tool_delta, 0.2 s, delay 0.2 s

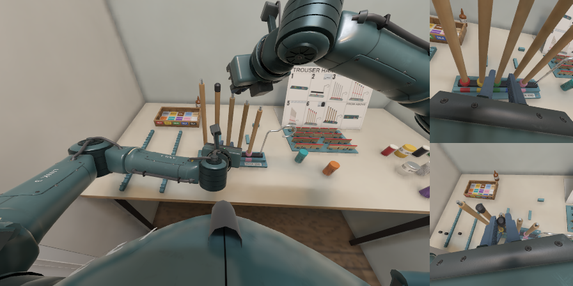R 63 168 367, -23 67 70, 95 0 31, 17. L 42 371 354, 22 45 86, 97 -2 -23, 25. Base. Head 3 46. Camera 1287, 0 72 70, 100 0 0

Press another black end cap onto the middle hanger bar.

R502499503500500499483 L500500500 B500500500 E501500
